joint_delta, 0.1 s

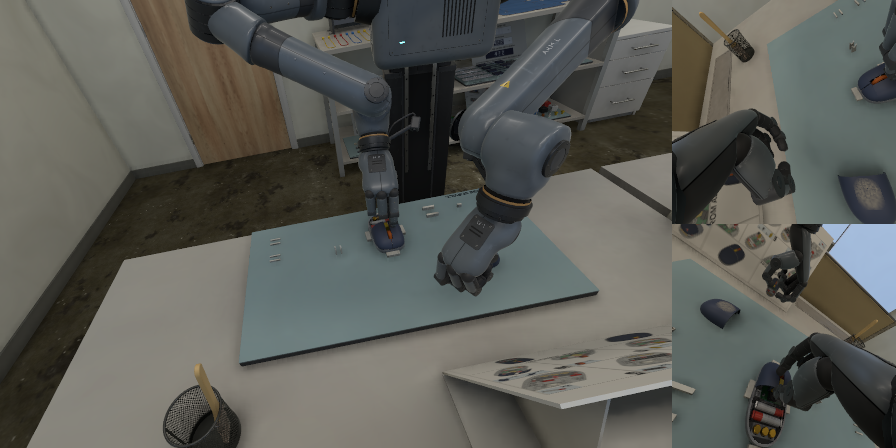R joints 75 71 -98 127 -148 60 -84, 444 -147 821, 1 1 -100, 100 -1 1, 3, tips 17 36 124, 25 68 125, 6 43 75, -13 40 66. L joints 90 21 -103 63 107 -47 -6, 634 -29 836, -17 30 -94, -47 82 34, 6, tips 17 -30 107, 25 -62 109, 6 -44 75, -13 -40 66. Torso joints 643. Base. Camera 992 -181 1259, -77 -11 -63, -3 99 -14

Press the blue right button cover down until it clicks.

R500537491499504465479499t500499500i500499499m500501499r500500499 L499498500497500500498500t500501500i500500500m500500500r500500500
